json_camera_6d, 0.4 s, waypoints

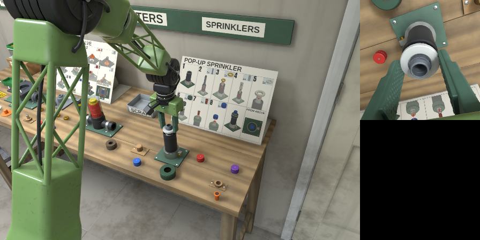R -40 33 1057, 6 80 60, -85 -27 45, 46. Base. Camera 799, -6 -80 -60
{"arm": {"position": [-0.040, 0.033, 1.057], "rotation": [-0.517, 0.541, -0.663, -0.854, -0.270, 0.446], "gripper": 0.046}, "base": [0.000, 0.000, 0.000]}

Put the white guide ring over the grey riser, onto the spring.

{"arm": {"position": [-0.039, 0.040, 1.063], "rotation": [-0.517, 0.543, -0.662, -0.854, -0.270, 0.446], "gripper": 0.057}, "base": [0.000, 0.000, 0.000]}
